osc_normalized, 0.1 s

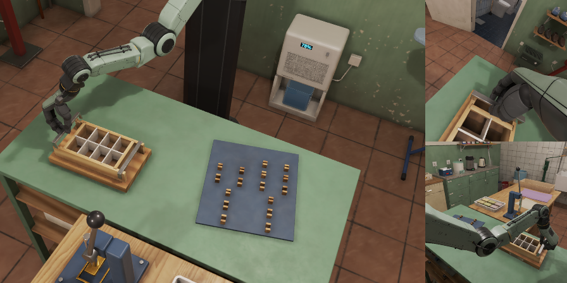R 582 -516 117, 27 19 -94, -35 -90 -28, 10, tips 20 42 149, 30 70 149, 8 71 149, -14 52 67. Base. Camera 1602 -65 1333, -64 4 -77, -2 100 7

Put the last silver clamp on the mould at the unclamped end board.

[0.001, 0.002, -0.008, 0.037, -0.009, 0.000, 1.00, 0.000, 0.000, 0.000, 0.000, 0.000, 0.000, 0.000, 0.000, 0.000, 0.000, 0.000, 0.000, 0.000, 0.000, 0.000]
